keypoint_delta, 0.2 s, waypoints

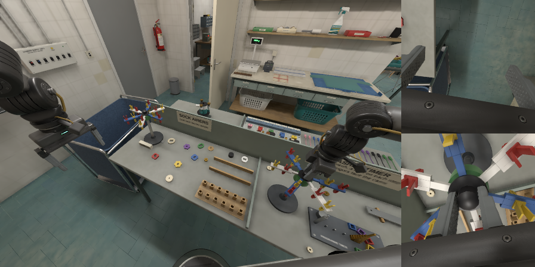R 445 503 290, 0 100 0, -48 0 -88, 27. L -391 354 279, 0 100 0, -51 0 -86, 110. Base. Camera 1624, 0 69 73, 100 0 0

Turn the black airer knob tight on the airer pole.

R500500499506500512494500489 L500500500 B500500500
